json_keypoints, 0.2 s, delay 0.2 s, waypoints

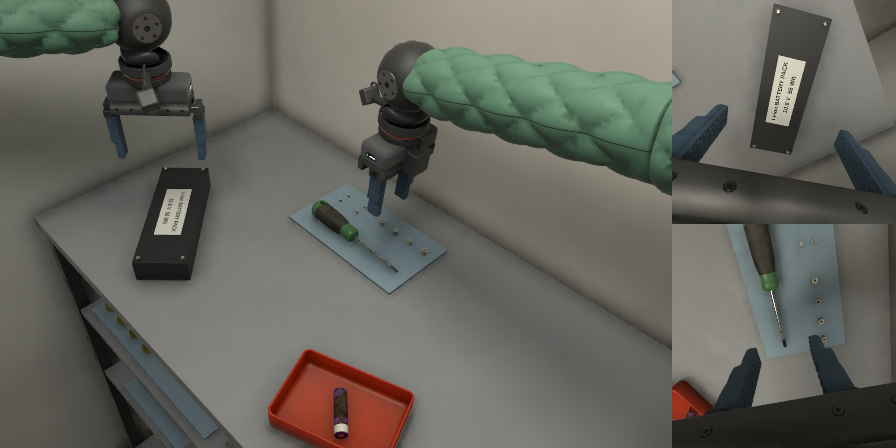R 908 -236 131, 4 5 -100, 78 -62 0, 50. L 918 117 167, 0 0 -100, -16 99 0, 110. Base. Camera 208 -237 698, 74 8 -67, 14 -99 4
{"right": {"points": [903.5, -242.5, 251.0, 880.6, -214.6, 131.3, 935.7, -258.2, 131.2]}, "left": {"points": [918.1, 116.6, 286.6, 907.2, 181.0, 166.7, 928.3, 52.7, 166.4]}, "base": [0.0, 0.0, 0.000]}

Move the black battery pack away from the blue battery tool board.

{"done": true}
